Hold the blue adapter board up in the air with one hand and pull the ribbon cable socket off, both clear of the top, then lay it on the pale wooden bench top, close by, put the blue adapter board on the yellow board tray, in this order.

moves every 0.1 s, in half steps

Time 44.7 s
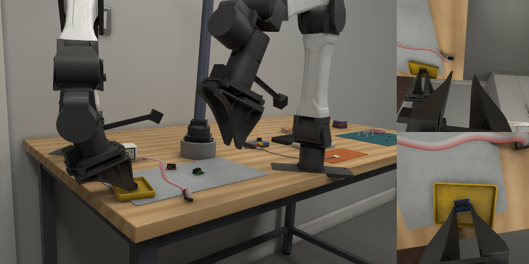C510 R468561417524595520564500423024 L516537410464591480551501414034

hold
hold
hold
hold
hold
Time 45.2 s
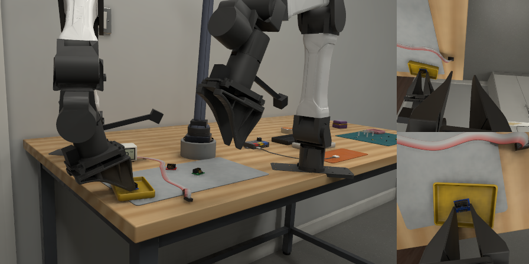C510 R468561417524595520564500423024 L516537410464591480551501414034

hold
hold
hold
hold
hold
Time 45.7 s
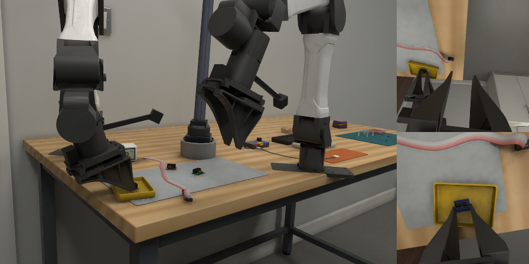C510 R468561417524595520564500423024 L516537410464591480551501414034

hold
hold
R501510502503500501511
hold
hold
